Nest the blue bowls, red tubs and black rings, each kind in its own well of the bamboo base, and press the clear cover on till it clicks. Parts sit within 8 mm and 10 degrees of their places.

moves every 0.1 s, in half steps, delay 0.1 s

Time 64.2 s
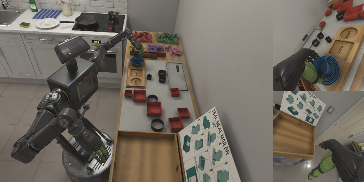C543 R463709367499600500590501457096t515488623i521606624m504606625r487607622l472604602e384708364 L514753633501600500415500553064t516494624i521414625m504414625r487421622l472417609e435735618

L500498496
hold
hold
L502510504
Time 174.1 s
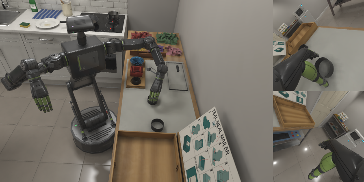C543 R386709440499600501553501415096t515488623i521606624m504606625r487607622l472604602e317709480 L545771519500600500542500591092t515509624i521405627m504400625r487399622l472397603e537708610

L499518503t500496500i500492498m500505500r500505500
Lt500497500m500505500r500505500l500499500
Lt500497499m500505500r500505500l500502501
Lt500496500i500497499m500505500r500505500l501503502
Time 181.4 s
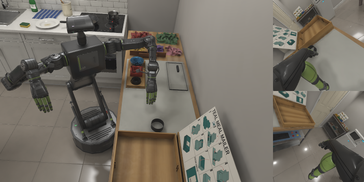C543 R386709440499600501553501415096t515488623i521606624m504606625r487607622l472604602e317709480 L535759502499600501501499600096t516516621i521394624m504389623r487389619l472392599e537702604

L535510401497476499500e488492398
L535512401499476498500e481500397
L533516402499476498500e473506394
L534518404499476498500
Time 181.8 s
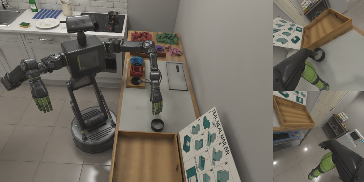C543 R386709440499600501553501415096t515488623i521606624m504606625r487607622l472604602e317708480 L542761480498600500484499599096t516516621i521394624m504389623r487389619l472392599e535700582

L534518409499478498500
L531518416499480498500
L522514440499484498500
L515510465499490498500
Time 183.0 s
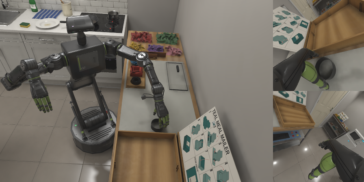C543 R385709440500600501553501415096t515488623i521606624m504606625r487607622l472604602e317709480 L549768457500600500466500594096t515514622i520403627m504394625r487393621l472396602e522708553

L500538504499498498500m500505500r500506500l500503502
L500530504i500496498l500503502
L500520504500500500500t499497501i500493498m500504500r500505500l500503502
Lt500494500m500505500r500505500l500504502
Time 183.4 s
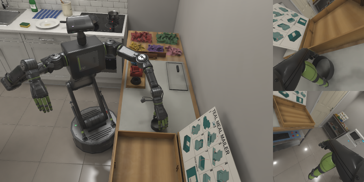C543 R385709440500600501553501415096t515488623i521606624m504606625r487607622l472604602e317709480 L549775458500600500465500594093t515509624i521403627m504399625r487400621l472400605e522712553

Lt500498500m500505500r500506500l500504502
L499498503m500505500r500505500
Lm500505500r500505500l500503501
Lt500494501i499500500m500501500r500499500l501500500
Lt500488502i500503501m500501500l500499500
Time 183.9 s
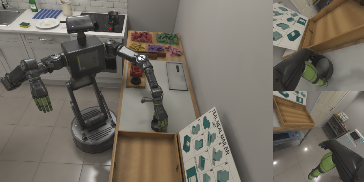C543 R385709440500600501553501415096t515488623i521606624m504606625r487607622l472604602e317709480 L549776458500600500465500594090t515507624i521398626m504405625r487407621l472405607e522713553

Lt500483502i500505501m500502500
L502498504t500487502m500505500
L502494504t500489501i500505501m500508500
L500478504r500501500l500499500e499486498
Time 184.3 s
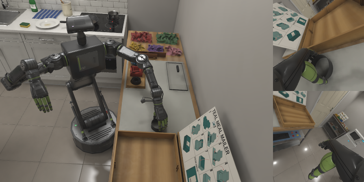C543 R385709440500600501553501415096t515488623i521606624m504606625r487607622l472604602e317709480 L549776458500600500465500594085t516502625i521400626m504402625r487405621l472405607e522713553

L498462510500502500500e504474509
L492452532500508500500m501508500e522464534
L482456558500514500500
L473460584500520500500
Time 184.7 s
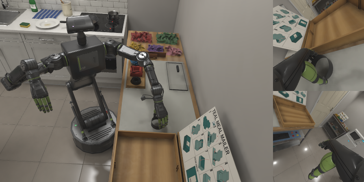C543 R385709439499600501553501415096t515488623i521606624m504606625r487607622l472604602e317709480 L549770460500600500468500595085t516502625i521401626m504403625r487405621l472404607e524708557

L468470601500526500500
L467476609500528500500e538480612
L465478609501528502500
L465480609501530502500
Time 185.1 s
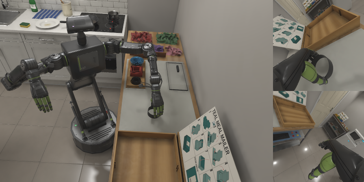C543 R386709440500600501553501415096t515488623i521606624m504606625r487607622l472604602e317709480 L542763480501600500485501599085t516502625i521401626m504403625r487406621l472404607e534701579

L465482609501530502500
L465484609500528500500
L463486610502528499500e499514603
L463490610503530501500e493516597
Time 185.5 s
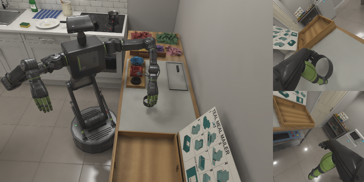C543 R386709440500600501553501415096t515488623i521606624m504606625r487607622l472604602e317709480 L535760503500600499506501600085t516502625i521401626m504403625r487406621l472404607e537703603

L465494609501530502500e485520596
L465496609501530502500e479526597
L465496609502530499500e473530593
L465498609502530499500
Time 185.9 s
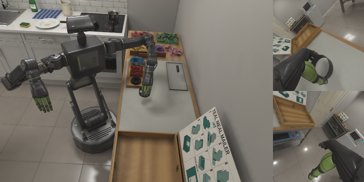C543 R386709440499600501553501415096t515488623i521606624m504606625r487607622l472604602e317709480 L527759526500600499527501596085t516502625i521401626m504403625r487406621l472404607e534707624

L465502609503528501500
L465504609503528501500
L465506609500530500500
L466508607500528500500
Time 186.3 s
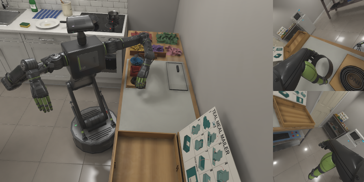C543 R386709440499600501553501415096t515488623i521606624m504606625r487607622l472604602e317709480 L520759549500600499546500589085t516502625i521401626m504403625r487406621l472404607e526715643

L468510597503526501500e442538563
L478508573503520501500
L487506545503514501500
L494504522
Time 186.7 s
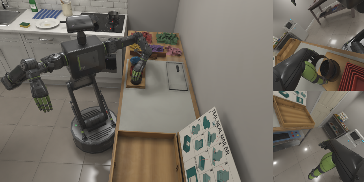C543 R386708440500600501553501415096t515488623i521606624m504606625r487607622l472604602e317708480 L513761569500600499562501579085t516502625i521401626m504403625r487406621l472404607e514723657

hold
hold
L500498500
L500500500
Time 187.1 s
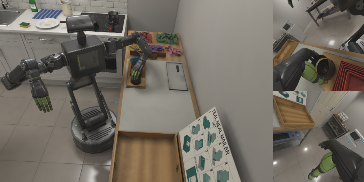C543 R386709440499600501553501415096t515488623i521606624m504606625r487607622l472604602e317708480 L512761571500600500564500577085t516502625i521401626m504403625r487406621l472404607e512724659

L499506498499500498500
L499516498
L499524498497500499500
L499528498
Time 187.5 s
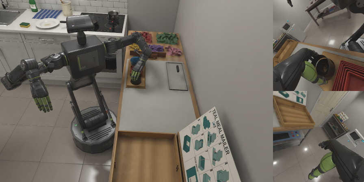C543 R386709440499600501553501415096t515488623i521606624m504606625r487607622l472604602e317708480 L512764571500600500564500577085t516502625i521401626m504403625r487406621l472404607e512723659

L500522500
L500514500
hold
hold
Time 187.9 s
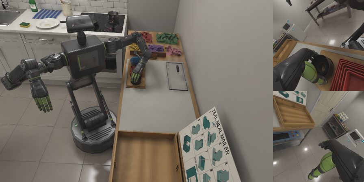C543 R386709440499600501553501415096t515488623i521606624m504606625r487607622l472604602e317708480 L512769571501600499564500577085t516502625i521401626m504403625r487406621l472404607e511723659

hold
L498504501
L498510501
L499516503
L499516503497500499500
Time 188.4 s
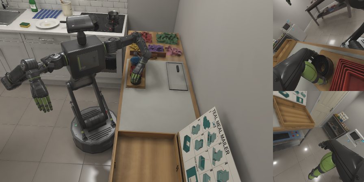C543 R386709440499600501553501415096t515488623i521606624m504606625r487607622l472604602e317708480 L512770571501600499564501577085t516502625i521401626m504403625r487406621l472404607e511723660

L500512500
L498508501500500500500
hold
hold
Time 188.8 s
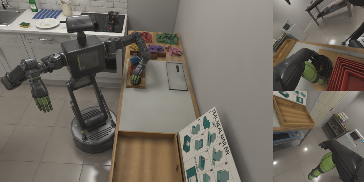C543 R386709440499600501553501415096t515488623i521606624m504606625r487607622l472604602e317708480 L512773571501600498564501577085t516502625i521401626m504403625r487406621l472404607e511723660

hold
L500500500t499495501i499502501m500504501
Lt499500500i500501500m500501500
Lt500502500i500498500m500498500r500498500l500498499
L500496500t500503500i500496499m500496500r500495500l500496498
L500480500t500506499i500493498m500492500r500491500l500494497
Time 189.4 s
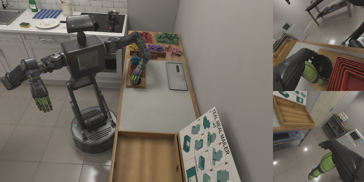C543 R385709440499600501553501415096t515488623i521606624m504606625r487607622l472604602e317708480 L512773571501600498564501577087t515504625i521401626m504402625r487405621l472404606e511723660

L500458500503500501500t500506499i500496499m500494500r500492500l500495497e505504496
L498428501i500499500r500494500e508506492
L498406501l500498499e513500485
L500398500l500500501e519494483
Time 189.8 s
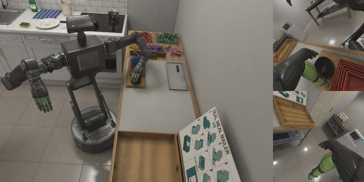C543 R386709440499600501553501415096t515488623i521606624m504606625r487607622l472604602e317709480 L512765571501600499564500577096t515511624i521395624m504395625r487396622l472398603e512724659

L500404500503500501500l500500501e525490478
L498426501l500499500e522492480
L500454500
L500478500
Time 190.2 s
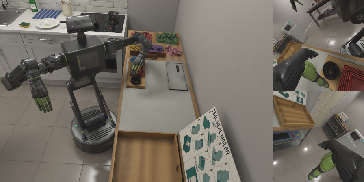C543 R386709440499600501553501415096t515488623i521606624m504606625r487607622l472604602e318709480 L512745571501600500564500577096t515511623i521397625m504395625r487394622l472398603e516722655

hold
hold
Ll500499499
hold
B495504502
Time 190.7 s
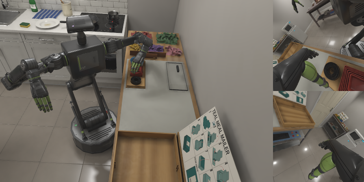C543 R386709440499600501553501415096t515488623i521606624m504606625r487607622l472604602e317709480 L512743571500600500564500577096t515511623i521397625m504395625r487394622l473399604e517722655

B486511505
B476519509
B467527513
B459533516
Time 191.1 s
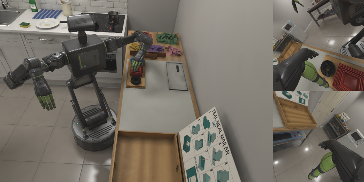C543 R389709447500600501555501416096t515488623i521606624m504606625r487607622l472604602e319709486 L513743581500600501563499578096t515511623i521397625m504395625r487394622l473400604e516722663

B454537517
B451539519
B449540520
B450539519
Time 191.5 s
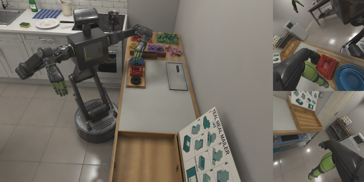C543 R399708474499600501559501419096t515488623i521606624m504606625r487607622l472604602e327709506 L516743614500600500558500581096t515511623i521397625m504395625r487394622l473400604e515722693

B454536517
B459532516
B465528514
B473522511
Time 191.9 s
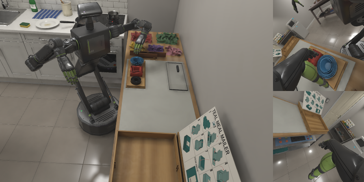C543 R407708499499600500563501423096t515488623i521606624m504606625r487607622l472604602e334709527 L517743644500600500554500584096t515511623i521397625m504395625r487394622l473400604e511722724

B482514507
hold
hold
hold
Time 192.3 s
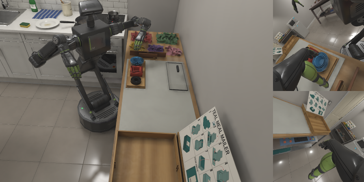C543 R410708507499600500565500424096t515488623i521606624m504606625r487607622l472604602e337709536 L516743654500600500552500585096t515511623i521397625m504395625r487394622l473400604e509721737

hold
hold
hold
hold
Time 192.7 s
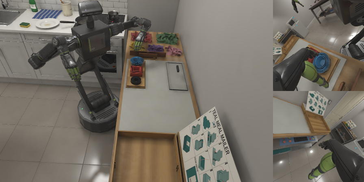C543 R410709505499600501565501424096t515488623i521606624m504606625r487607622l472604602e336709536 L516743653500600500552500585096t515511623i521397625m504395625r487394622l473400604e509722736

hold
hold
L515496489498498496500
L534494478496494491500
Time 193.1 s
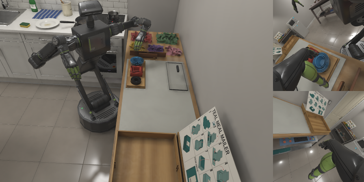C543 R410709506499600501565501424096t515488623i521606624m504606625r487607622l472604602e337709536 L517743653500600500552500585096t515511623i521397625m504395625r487394622l473400604e509722737

L561494464495490489500
L580492454495486489500
L592494446497484488500
L595496443496484486500
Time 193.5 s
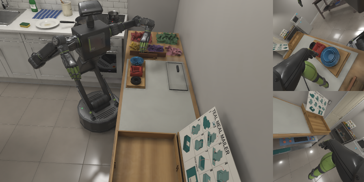C543 R410709506499600500565501424096t515488623i521606624m504606625r487607622l472604602e337709536 L529741646507600498546499589096t515511623i521397625m504395625r487394622l473400604e515718732

L593498444494484487500
L594500446494484487500
L594504446495484489500
L593506444493484490500
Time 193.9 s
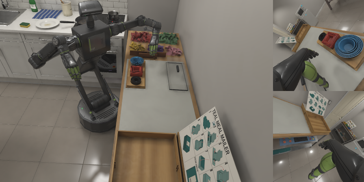C543 R410709506499600501565501424096t515488623i521606624m504606625r487607622l472604602e337709536 L552742632517598496534498594096t515511623i521397625m504395625r487394622l473400604e523712722

L593508444493484488500
L594512446494484487500e529476441
L594514446496484491500
L594512446498484496500
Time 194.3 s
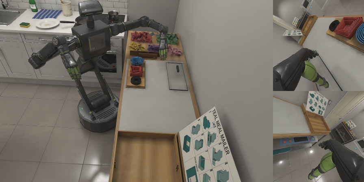C543 R410709506499600501565501424096t515488623i521606624m504606625r487607622l472604602e337709536 L573744620524597495523499597096t515511623i521397625m504395625r487394622l473400604e530707710

L594518446499484498500
L594520446499484498500
L589522448499484498500
L581520451499486498500
